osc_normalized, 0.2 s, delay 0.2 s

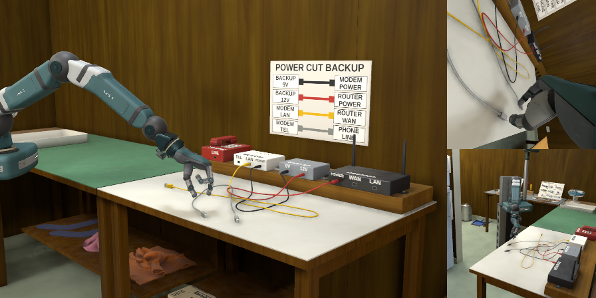R 751 -283 69, 12 -41 -90, 99 9 9, 15, tips 15 26 125, 15 68 126, 6 43 74. Base. Camera 737 -1742 453, 5 98 -17, 100 -6 -1

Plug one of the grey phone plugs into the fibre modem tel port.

[-0.003, -0.009, 0.000, 0.001, 0.000, -0.006, 0.76, 0.000, 0.000, 0.000, 0.000, 0.000, 0.000, 0.000, 0.000, 0.000, 0.000, 0.000, 0.000]
